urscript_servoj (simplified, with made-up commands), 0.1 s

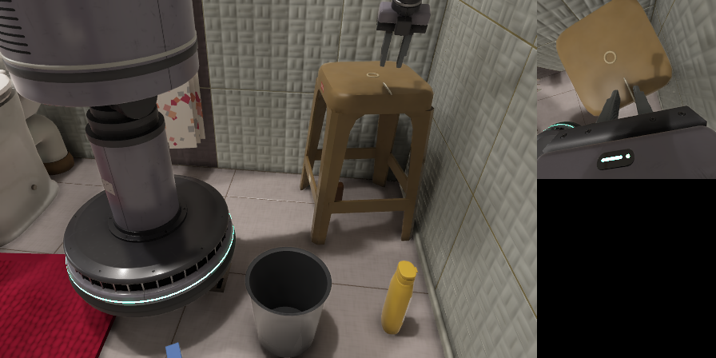R joints 43 93 35 10 55 -98, 552 -377 595, 29 15 -95, 42 -91 -2, 30. Torso joints 65. Camera -412 -675 897, 67 48 -58, 58 -81 0
servoj([0.7498, 1.6284, 0.6182, 0.1725, 0.9669, -1.7145])
rq_move(186)
set_torso([0.065])

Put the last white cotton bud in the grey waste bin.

servoj([0.7403, 1.6650, 0.5291, 0.1598, 1.0103, -1.7361])
